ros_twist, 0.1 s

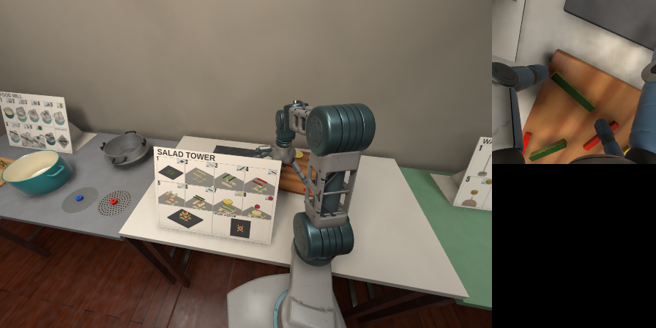R 561 -51 59, 0 0 -100, 75 -66 0, 95, tips 0 -57 157, 124 0 138, 0 57 158, -124 0 138. Base. Camera 20 154 670, 70 -8 -71, -12 -99 0

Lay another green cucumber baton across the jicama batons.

twist: {linear: {x: 0.004, y: 0.002, z: -0.062}, angular: {x: 0.00, y: 0.00, z: 0.00}}
gripper: {position: 0.096}
thumb: {thumb_x: 0.000, thumb_y: 0.000, thumb_z: 0.000}
index: {index_x: 0.000, index_y: 0.000, index_z: 0.000}
middle: {middle_x: 0.000, middle_y: 0.000, middle_z: 0.000}
ring: {ring_x: 0.000, ring_y: 0.000, ring_z: 0.000}
cmd_vel: {linear: {x: 0.000, y: 0.000}, angular: {z: 0.00}}
